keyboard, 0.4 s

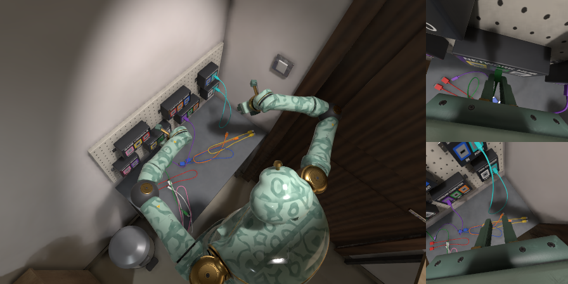R 240 947 673, -24 86 44, 87 0 48, 23. L -115 1096 550, -39 86 32, 63 0 78, 14. Base. Camera 2103, 10 89 45, 99 -11 0

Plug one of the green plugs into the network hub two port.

L> d6 r1 s6 z15 B 1 0 0.0
